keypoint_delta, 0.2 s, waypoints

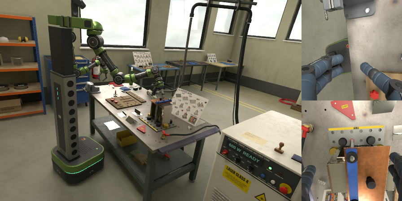R 126 576 1589, 0 100 0, -62 0 78, 126, tips 0 -74 146, 12 74 147, -12 73 146. L -545 645 2207, -26 96 -12, 87 29 40, 30, tips 0 24 146, 12 -23 147, -12 -23 147. Base. Camera 1617, 4 36 93, 100 -10 0

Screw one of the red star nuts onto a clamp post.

R461497544496499521503502467t500514500i500485500m500485500 L500500501504502500496499497t500500500i500500500m500500500 B500501500
